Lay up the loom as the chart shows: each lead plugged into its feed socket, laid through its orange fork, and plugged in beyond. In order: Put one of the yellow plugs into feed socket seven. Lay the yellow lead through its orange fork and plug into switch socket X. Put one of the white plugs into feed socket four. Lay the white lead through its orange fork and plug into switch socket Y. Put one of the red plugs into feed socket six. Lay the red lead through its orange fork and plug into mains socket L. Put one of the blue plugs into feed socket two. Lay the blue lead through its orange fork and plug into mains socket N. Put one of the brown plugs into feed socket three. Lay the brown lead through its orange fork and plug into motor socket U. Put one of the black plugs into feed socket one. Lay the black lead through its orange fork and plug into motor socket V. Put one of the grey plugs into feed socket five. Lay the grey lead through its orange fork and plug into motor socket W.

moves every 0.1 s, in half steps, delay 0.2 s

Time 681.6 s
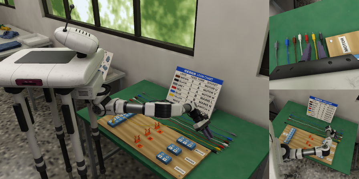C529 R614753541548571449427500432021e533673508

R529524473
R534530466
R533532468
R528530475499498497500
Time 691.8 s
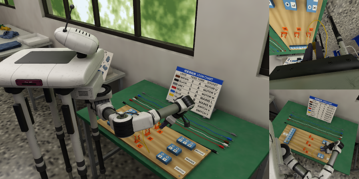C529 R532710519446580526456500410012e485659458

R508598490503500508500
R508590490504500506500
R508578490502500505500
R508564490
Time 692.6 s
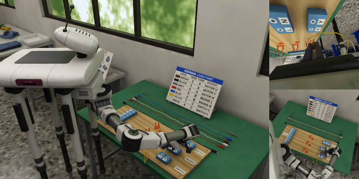C529 R534744516436570531457500410012e493680459

hold
hold
R502506501
R504514500
R504524500
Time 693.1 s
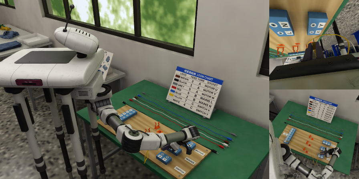C529 R535746516436571531457500410012e493681459

R504528500
R504528500
R503526499
R500526500
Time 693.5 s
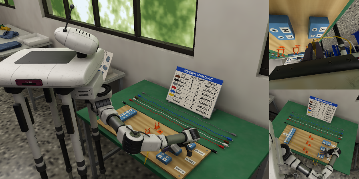C529 R536750516436571531457500410012e494684460

R498526499
R498524499
R498522499
R500518500
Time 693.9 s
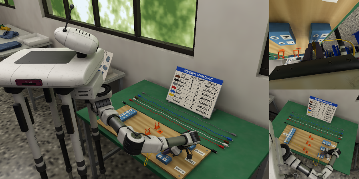C529 R536754516436570531457500410012e495686461

R498514499
R498508499
R497504501
R497500501
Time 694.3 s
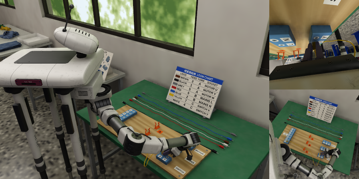C529 R536755516435570531457500410012e495687461

R498496499
hold
hold
R500496500500500500510
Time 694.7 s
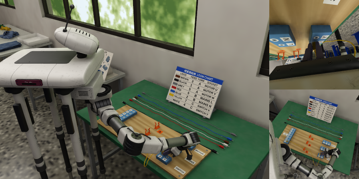C529 R536755516436571531457500410012e495686461

R500496500499500502509
hold
R500498500
R503496499
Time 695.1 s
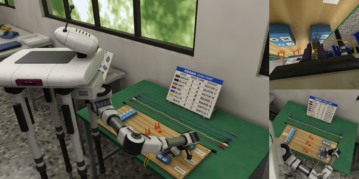C529 R536755516436571531456500410022e495686461

R505488498
R513470495
R521454491501500498500
R524440495503496497500e511462505
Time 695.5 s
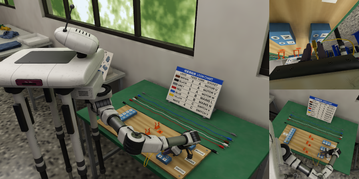C529 R537753515436571531456499410021e495685461

R519434506507492494500
R509434525512486492500e508450508
R498434542517480490500e505460504
R490438556521474487500
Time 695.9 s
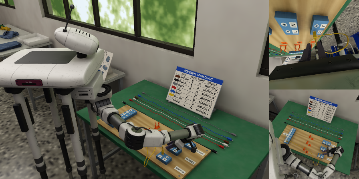C529 R541739516437572531461506408021e497676462

R486444566522472483500
R483456571524472484500
R482460575524472484500
R480470580524472484500
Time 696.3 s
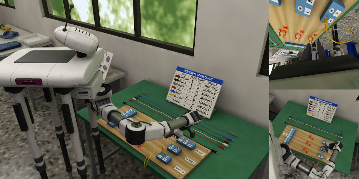C529 R539728527439574530479521405021e498672463

R480478585525472482500
R481486587524472484500
R480492589524472484500
R479494591524472484500
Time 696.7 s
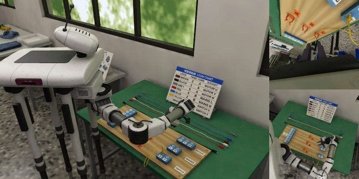C529 R534722547443576530505540409021e502675466

R478494590525472482500
R479494591523472481500
R479496591522472483500
R479498591524472484500
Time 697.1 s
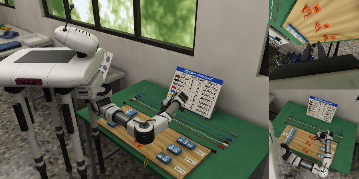C529 R530721565446578532529553420021e510679472

R478500588524472484500
R478500588525472482500
R480502589525472482500
R480504589524472484500
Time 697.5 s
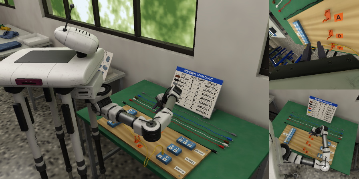C529 R526721582448578533548559436021e517682479

R479506587524472484500
R479506587525474482500
R479508587525474482500
R479510587523472481500
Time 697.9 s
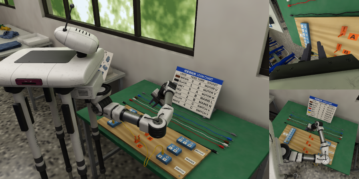C529 R521722603451579537568562461021e526688494

R479512587523472481500
R482512586525472482500
R481514583524472484500
R480516585524472484500
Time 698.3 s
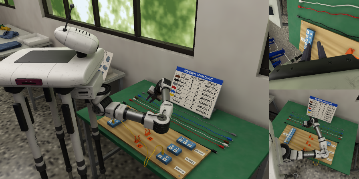C529 R518724619453578540580557483021e531691505

R480518585525472482500
R481518583523472481500
R481518583523474481500
R480518585525474482500
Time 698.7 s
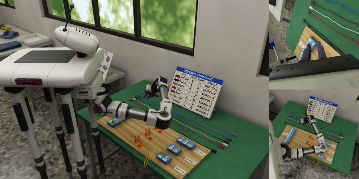C529 R513728638453577544588546514021e535696523

R480518585524472484500
R481518583524472484500e497526575
R481518583525472482500
R479518582525474482500
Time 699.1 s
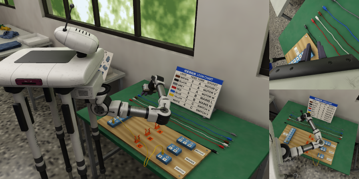C529 R509731654453575546587533535021e536699535

R480516585523474481500
R480522580522474483500
R480528574521478485500
R480534563516482487500
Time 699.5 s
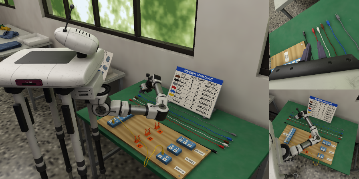C529 R505735671452573549581515557021e534703550

R480540554513486490500
R477550545509490495500
R479558535505496498500
R483550525
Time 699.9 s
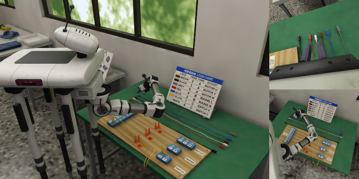C529 R499744685451571551573501568021e529708564

R487536516501500498500
R492520508
R497510503
hold
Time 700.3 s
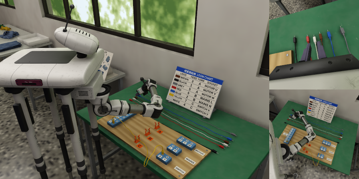C529 R497752689451571551572500569021e527711568

hold
hold
R495508507
R487518516
R476532527
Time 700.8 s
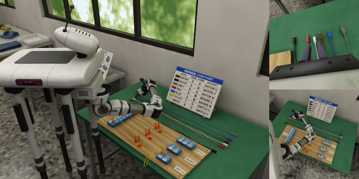C529 R496753689451571551573500569021e527712568

R469540533
R472542530
R481540520
R489530511
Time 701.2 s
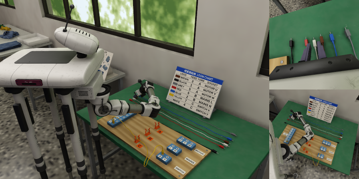C529 R491760695451571551572500569021e524714573

R496520505
hold
hold
R500500500500500500479
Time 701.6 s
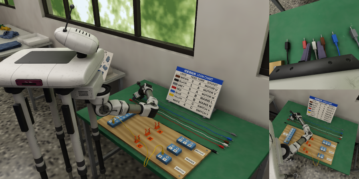C529 R489765697451571551572500569021e521716576

hold
hold
hold
hold
